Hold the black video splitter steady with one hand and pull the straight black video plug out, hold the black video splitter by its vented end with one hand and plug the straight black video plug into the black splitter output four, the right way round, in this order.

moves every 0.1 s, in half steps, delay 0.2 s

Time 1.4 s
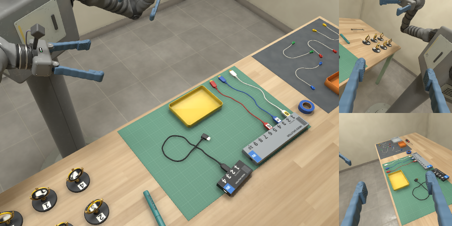C550 R452650426586537536538502408124e360686357 L472668516450525417414474544124e462719596

hold
L509508486502496498500
L522518464504490499500
L541534435509482498500
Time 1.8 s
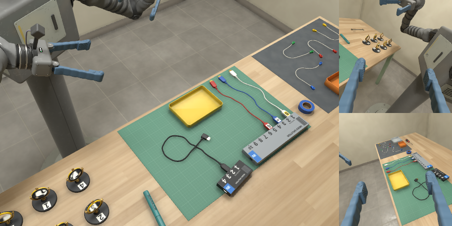C550 R452650426586537536538502408124e360686357 L472668516450525417414474544124e462719596

L556546410513476497500
L568556392517472496500e528496475
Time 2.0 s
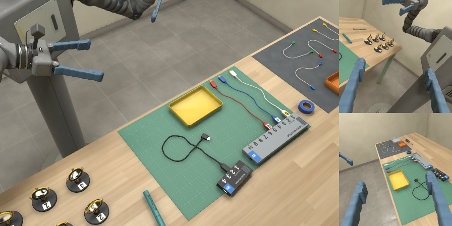C550 R452650426586537536538502408124e360686357 L474669513452526416413474541124e463719596

L574562383519468496500e533496468
L577564380518466494500e535500461
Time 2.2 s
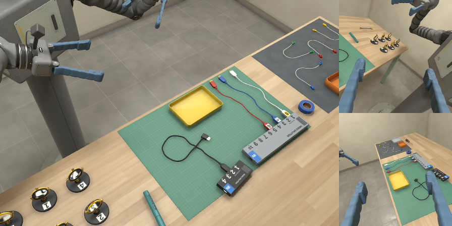C550 R452650426586537536538502408124e360686357 L478673506458529414410473535124e464719595

L578564378518464494460e536500455
L580564378518464494460e540500449
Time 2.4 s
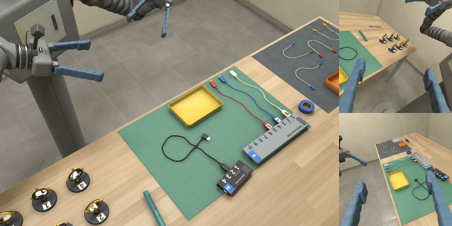C550 R452650426586537536538502408124e360686357 L484678497465534413408472527124e467718592

L580564378518464494460e541498443
L579564380518464494460e543500436
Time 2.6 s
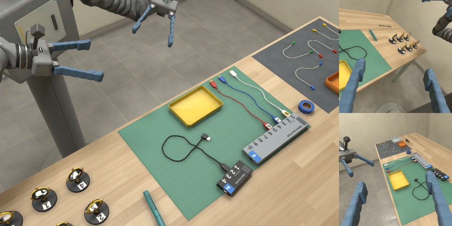C550 R452650426586537536538502408124e360686357 L490683487473539412405473517123e469718589

L579564380518466494460e542500429
L579564380518466494460e540500421
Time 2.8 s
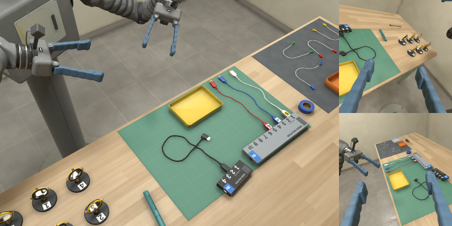C550 R452650426586537536538502408124e360686357 L496688478481544412404473507084e473718585

L579566380518464494460e539500414
L577566380518464494466e536500408
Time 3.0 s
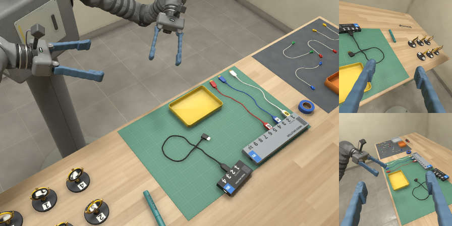C550 R452650426586537536538501408124e360686357 L501691471487547413403474500084e476718580

L577568382518464494500e532500400
L579568382518466494500e529498394
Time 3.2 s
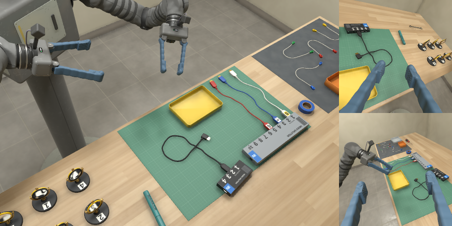C550 R452650426586537536538502408124e360686357 L507696462495552415404475490045e480717573

L579568382518466494500e527492393
L577568382520466494500e534474401
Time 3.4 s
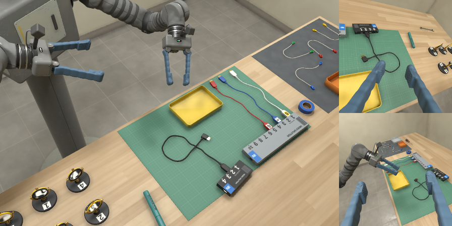C550 R452650426586537536538501408124e360686357 L513702453504556417405477480044e482717566

L576568384520464494500e542456409
L578570386520464492500e546440412
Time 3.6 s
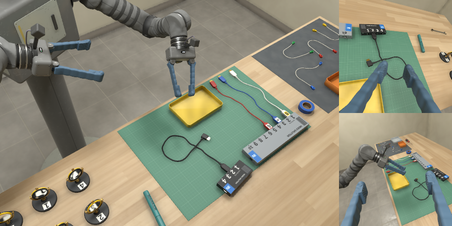C550 R452650426586537536538502408124e360686357 L520708441513561422407480469034e485717558

L580572386518464492500e544432409
L579574388518466492500e538428400
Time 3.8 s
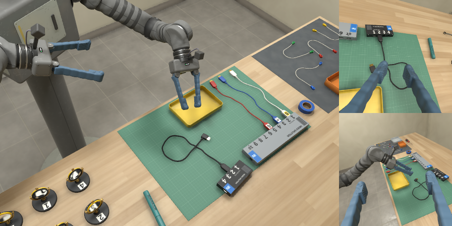C550 R452650426586537536538501408124e360686357 L526714432521565426410483460034e488714550

L579574390518466494500e530424388
L579576392518466494500e519422375
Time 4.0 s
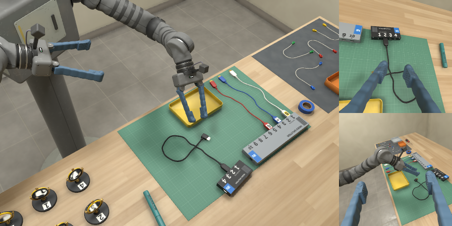C550 R452650426586537536538501408124e360686357 L532719423528568432414487451034e491709543

L580580397518466494500e505420362
L572574411516470493500e494428368
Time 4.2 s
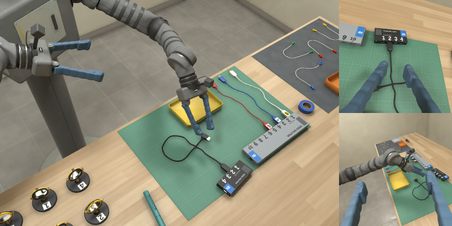C550 R452650426586537536538501408124e360686357 L538725415535571438418491443034e494704535

L560562433514474493500e486442386
L542542458e486460421
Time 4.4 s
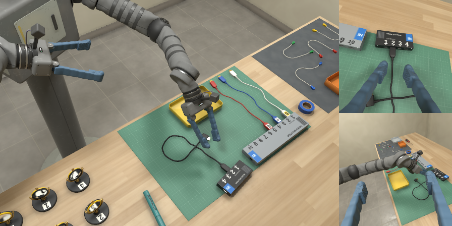C550 R452650426586537536538501408124e360686357 L544732406541573445423495436034e495698525

L523522478505488497500
hold
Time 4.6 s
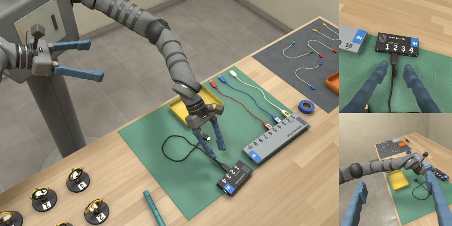C550 R452650426586537536538502408124e360686357 L548736402544574449427497432034e494692515

hold
hold
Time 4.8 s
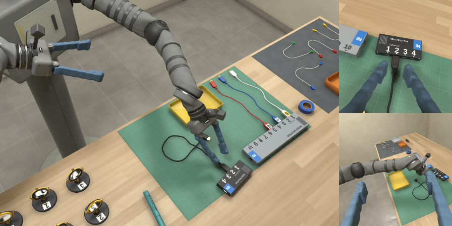C550 R452650426586537536538502408124e360686357 L551738400547575453429500429034e493690510

hold
L511518488500502500500
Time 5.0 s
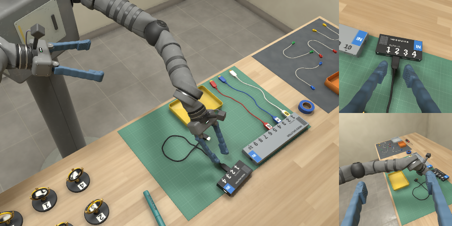C550 R452650426586537536538502408124e360686357 L551738400548575453430500428034e493689509

L521536478502502500500e484492462
L526546473e480486449
L526542475e478482448
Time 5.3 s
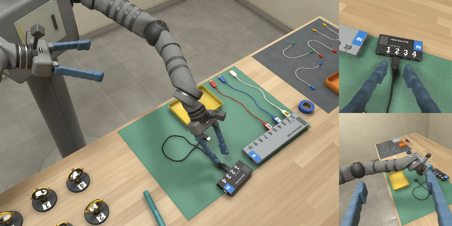C550 R452650426586537536538502408124e360686357 L551739399548574453430500429034e493690509

L521532480e481488457
L516524485500500500500
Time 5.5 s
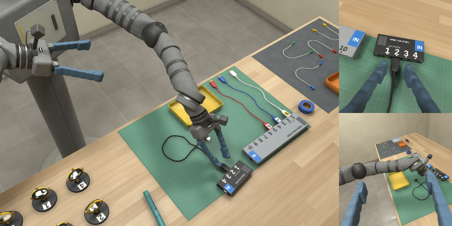C550 R452650426586537536538502408124e360686357 L553743397547575454429500429034e491689505

hold
hold
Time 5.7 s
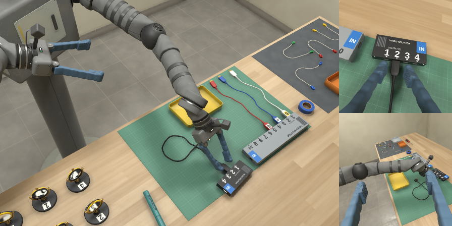C550 R452650426586537536538502408124e360686357 L555745395547575454430500429034e490687501

hold
L500502500500500500466
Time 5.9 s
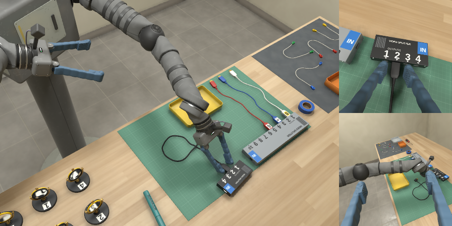C550 R452650426586537536538502408124e360686357 L556747394547575454429500429034e488687499

hold
hold
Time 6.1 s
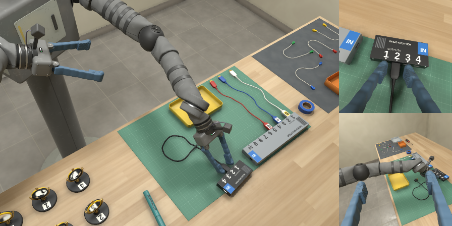C550 R452650426586537536538502408124e360686357 L556747394547575454429500429034e488687498

hold
hold
hold
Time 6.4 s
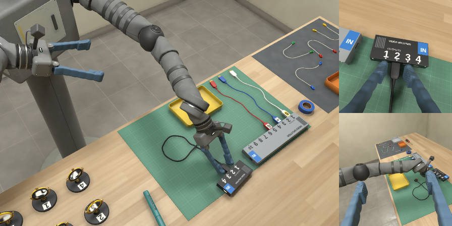C550 R452650426586537536538502408124e360686357 L556747394547575454429500429031e488687498

hold
L500500500498500500500
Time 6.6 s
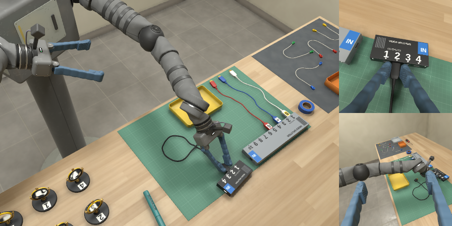C550 R452650426586537536538502408124e360686357 L556747394547575454429500429018e488687498

L500500500495500497500
hold
hold
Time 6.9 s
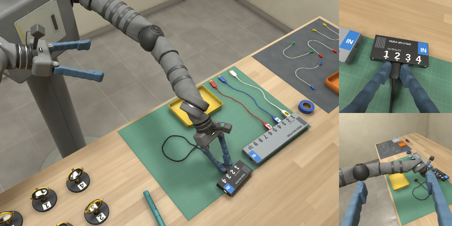C550 R452650426586537536538502408124e360686357 L556747394547575453429500429018e488687498

hold
hold
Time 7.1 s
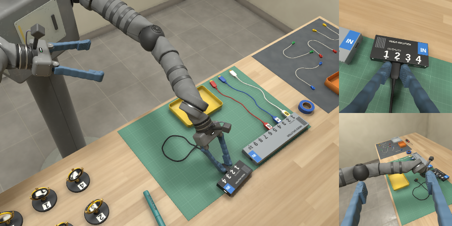C550 R452650426586537536538502408124e360686357 L556747394548574452429500429018e489688499

hold
L500498502498500500500
L497498503494500499500
L495498505492500498500
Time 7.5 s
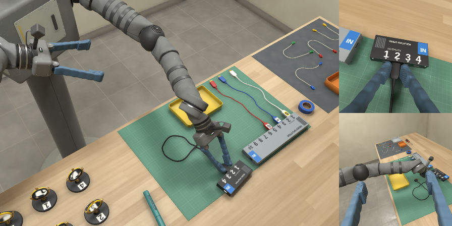C550 R452650426586537536538502408124e360686357 L556747394548574452429500429018e489688500

L494498507e514504528
L492498509
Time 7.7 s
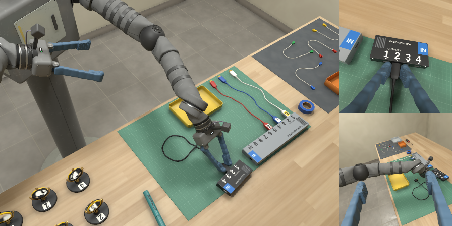C550 R452650426586537536538502408124e360686357 L556747394548573451429499429018e489689501

L492498510
L492498509
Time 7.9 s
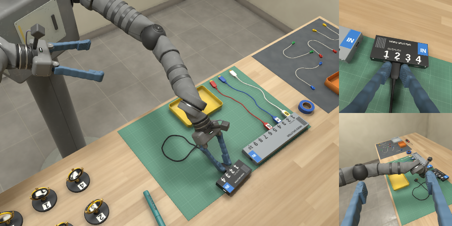C550 R452650426586537536538502408124e360686357 L555747395548572450429498429018e490690503

L494500507
hold
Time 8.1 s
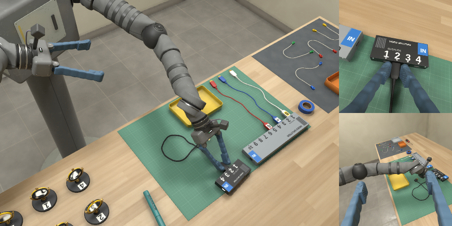C550 R452650426586537536538502408124e360686357 L555747396548572450429498429018e491689504

hold
hold
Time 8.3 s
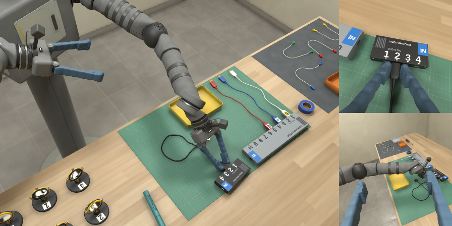C550 R452650426586537536538502408124e360686357 L554747396548572450429498429018e491689505

L491498502500490502500e502492498
L483498504500480502500e502482492
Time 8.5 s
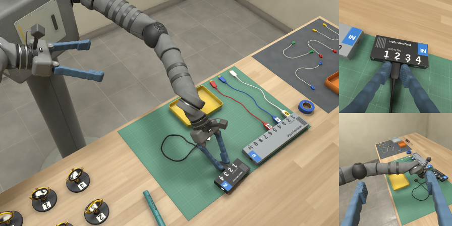C550 R452650426586537536538502408124e360686357 L554747396548572450429498429018e492689506

L470498506502466502500e502468480
L462500506502456500500e497456467
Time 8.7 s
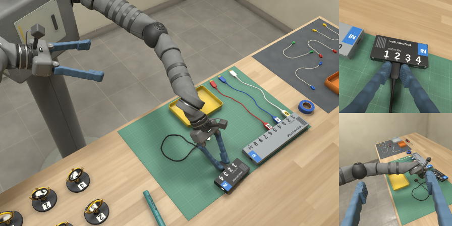C550 R452650426586537536538502408124e360686357 L554747396549572451431498428018e492689506

L458500507502450502500e488448450
L459500510503448503500e481444438
